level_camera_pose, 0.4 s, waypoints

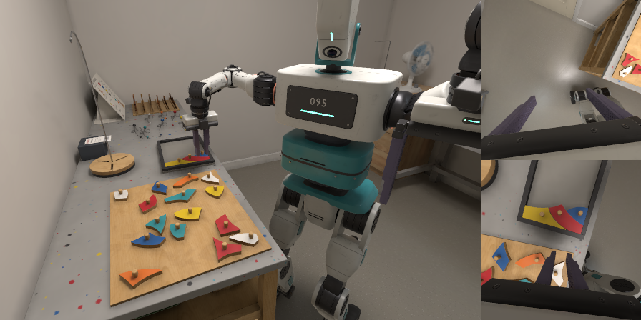R -166 470 990, -5 99 10, 89 0 46, 26. L 296 262 328, 0 100 0, -78 0 63, 128. Base. Camera 573, -1 46 89, 100 2 0
R458617498495599510589500546026 L574566332500600500422500563128 B500500500

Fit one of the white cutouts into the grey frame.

R465621481500600500578500562026
